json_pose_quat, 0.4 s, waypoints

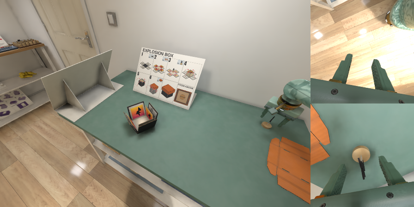R 579 -594 854, 14 -19 -97, 81 58 0, 66. L 322 463 976, 0 0 -100, -91 -42 0, 40. Base. Camera 173 -1 1326, 75 -1 -66, -1 -100 0
{"right": {"position": [0.579, -0.594, 0.854], "rotation": [0.103, 0.454, 0.884, -0.052], "gripper": 0.066}, "left": {"position": [0.322, 0.463, 0.976], "rotation": [0.000, 0.842, -0.539, -0.002], "gripper": 0.040}, "base": [0.000, 0.000, 0.000]}

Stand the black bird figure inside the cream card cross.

{"right": {"position": [0.581, -0.594, 0.847], "rotation": [0.104, 0.453, 0.884, -0.053]}, "left": {"position": [0.322, 0.463, 0.975], "rotation": [0.000, 0.841, -0.541, -0.004]}}
